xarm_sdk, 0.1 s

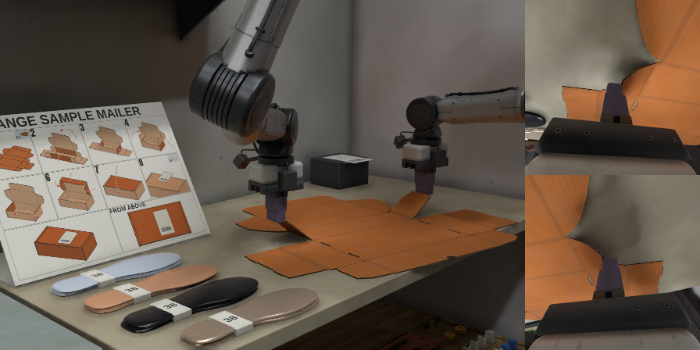R 340 -243 858, 0 -1 -100, 4 -100 1, 0. L 325 168 857, 0 1 -100, 4 -100 -1, 0. Base. Camera -760 857 1193, 84 -51 -20, -52 -85 -1
right.set_servo_cartesian([339.8, -242.7, 858.1, 179.5, 0.0, 2.2])
right.set_gripper_position(0)
left.set_servo_cartesian([324.5, 167.7, 857.4, -179.5, 0.1, 2.2])
left.set_gripper_position(0)
base.move(0.0, 0.0, 0.0)

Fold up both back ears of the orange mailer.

right.set_servo_cartesian([339.4, -253.1, 854.1, 180.0, -0.1, 2.2])
left.set_servo_cartesian([323.5, 177.8, 853.3, -180.0, 0.1, 2.2])
left.set_gripper_position(4)
base.move(0.0, -0.2, 0.0)
